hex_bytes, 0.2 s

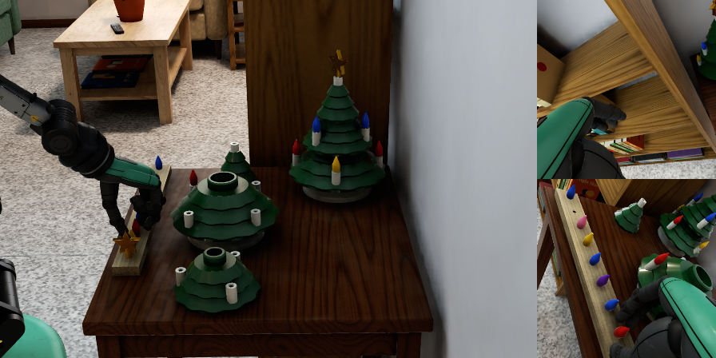R -228 571 1085, 1 100 0, 75 0 66, 23, tips 15 28 125, 23 66 126, 6 66 126, -10 41 66, -21 39 59. L -219 283 1460, 0 100 0, -93 0 -36, 96, tips 15 12 123, 21 -106 124, 4 -106 125, -13 -107 122, -28 -104 102. Camera 605, -1 42 91, 100 3 0

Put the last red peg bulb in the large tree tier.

800800800800800800E1580284B8008007B48008007AC801800800800800800800800800800800800800000800800800800800800800800800800800800800800800
